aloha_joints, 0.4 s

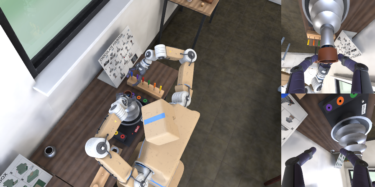R joints 132 73 -104 114 -65 30 -5, 400 -302 269, 32 56 -77, -86 50 0, 65, tips 0 -41 146, 0 40 147. L joints 132 3 -91 99 -42 14 43, 337 -146 349, 19 -68 -71, 97 26 0, 50, tips 0 33 146, 0 -34 146. Torso joints 436. Base. Camera -33 489 1647, 20 -46 -87, -87 -48 5
[2.306, 0.058, -1.594, 1.729, -0.726, 0.236, 0.743, 0.40, 0.000, 0.033, 0.146, 0.000, -0.034, 0.146, 2.307, 1.278, -1.823, 1.995, -1.142, 0.520, -0.084, 0.52, 0.000, -0.041, 0.146, 0.000, 0.040, 0.147, 0.436, 0.000, 0.000, 0.000]

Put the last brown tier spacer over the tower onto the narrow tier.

[2.227, 0.053, -1.631, 1.806, -0.701, 0.116, 0.735, 0.28, 0.000, 0.028, 0.145, 0.000, -0.026, 0.145, 2.307, 1.278, -1.823, 1.995, -1.142, 0.520, -0.084, 0.52, 0.000, -0.042, 0.146, 0.000, 0.041, 0.147, 0.436, 0.000, 0.000, 0.000]
